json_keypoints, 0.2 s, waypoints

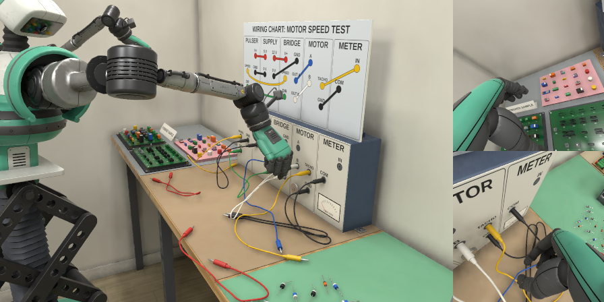R 458 -573 134, 21 26 -94, 1 -96 -27, 7, tips 15 31 125, 15 63 126, 6 44 74, -10 40 66, -21 39 59. L 512 112 353, 0 0 -100, -100 0 0, 96, tips 15 12 123, 21 -106 124, 4 -106 125, -13 -107 122, -28 -104 102. Base. Camera -320 -1164 510, 67 67 -31, 70 -71 -1
{"right": {"points": [432.6, -604.4, 246.6, 458.0, -559.7, 137.3, 458.2, -586.2, 130.0], "thumb": [15.0, 30.8, 124.5], "index": [15.3, 63.0, 125.6], "middle": [6.1, 43.6, 74.0], "ring": [-9.9, 40.1, 66.0], "little": [-21.1, 39.1, 59.3]}, "left": {"points": [511.6, 112.9, 473.2, 453.8, 112.4, 353.1, 569.8, 112.4, 353.3], "thumb": [15.1, 12.0, 123.1], "index": [21.1, -105.7, 124.2], "middle": [4.0, -106.2, 125.3], "ring": [-12.5, -106.9, 121.6], "little": [-28.1, -104.4, 102.2]}, "base": [0.0, 0.0, 0.000]}

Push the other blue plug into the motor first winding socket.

{"right": {"points": [416.9, -622.8, 235.5, 434.0, -580.6, 123.6, 438.0, -607.0, 117.6], "thumb": [15.0, 30.1, 124.8], "index": [14.6, 63.1, 125.6], "middle": [6.0, 43.7, 74.2], "ring": [-9.9, 40.2, 66.2], "little": [-20.8, 39.1, 59.3]}, "left": {"points": [511.6, 113.3, 473.2, 453.9, 112.9, 353.0, 569.9, 112.8, 353.3]}, "base": [0.1, 0.0, 0.000]}
